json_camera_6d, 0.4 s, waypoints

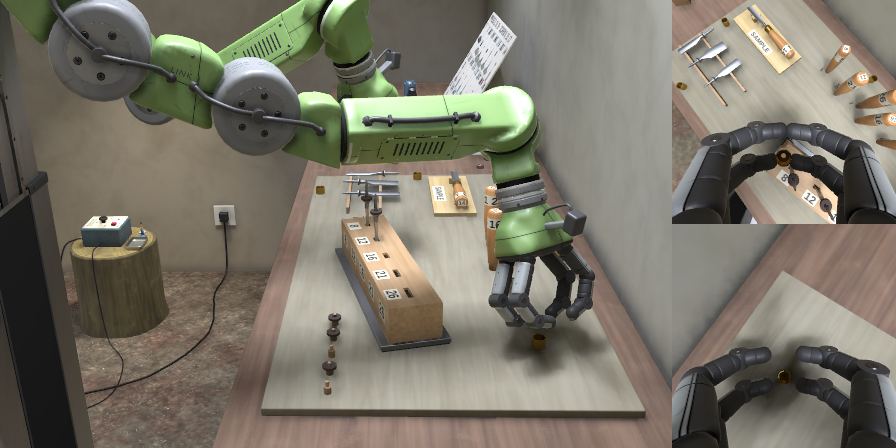R 265 124 960, 24 97 2, -85 22 -47, 23, tips 18 -19 130, 18 19 131, -18 19 131, -18 -20 130. L 79 -112 1240, 31 72 62, 72 24 -65, 0, tips 18 9 130, 18 -4 130, -18 -14 130, -18 14 130. Base. Camera 535, -3 -93 -38
{"right": {"position": [0.265, 0.124, 0.960], "rotation": [0.464, -0.094, -0.881, -0.854, 0.217, -0.474], "gripper": 0.023, "thumb": [0.018, -0.019, 0.130], "index": [0.018, 0.019, 0.131], "middle": [-0.018, 0.019, 0.131], "ring": [-0.018, -0.020, 0.130]}, "left": {"position": [0.079, -0.112, 1.240], "rotation": [0.616, -0.646, 0.450, 0.724, 0.240, -0.646], "gripper": 0.000, "thumb": [0.018, 0.009, 0.130], "index": [0.018, -0.004, 0.130], "middle": [-0.018, -0.014, 0.130], "ring": [-0.018, 0.014, 0.130]}, "base": [0.000, 0.000, 0.000]}

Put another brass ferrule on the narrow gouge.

{"right": {"position": [0.265, 0.149, 0.973], "rotation": [0.468, -0.100, -0.878, -0.849, 0.225, -0.478], "gripper": 0.019, "thumb": [0.018, -0.015, 0.130], "index": [0.018, 0.016, 0.131], "middle": [-0.018, 0.016, 0.131], "ring": [-0.018, -0.017, 0.130]}, "left": {"position": [0.059, -0.088, 1.204], "rotation": [0.616, -0.646, 0.451, 0.724, 0.239, -0.647], "gripper": 0.000, "thumb": [0.018, 0.007, 0.129], "index": [0.018, -0.002, 0.129], "middle": [-0.018, -0.011, 0.129], "ring": [-0.018, 0.011, 0.129]}, "base": [0.000, 0.000, 0.000]}
